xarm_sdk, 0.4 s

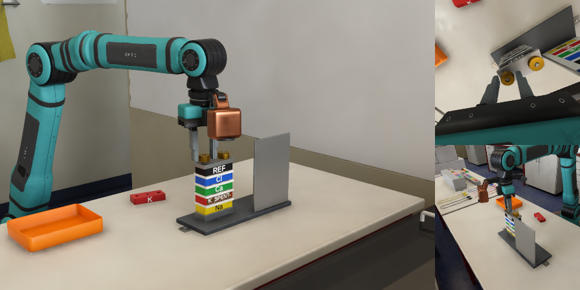R 801 -122 173, 0 1 -100, 59 81 1, 36. Camera 1418 -1216 521, -45 85 -25, 88 47 0
arm.set_servo_cartesian([801.5, -122.0, 172.6, 179.7, -0.3, 143.7])
arm.set_gripper_position(275)

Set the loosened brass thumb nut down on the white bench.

arm.set_servo_cartesian([801.8, -121.6, 172.7, 180.2, -0.1, 100.0])
arm.set_gripper_position(0)
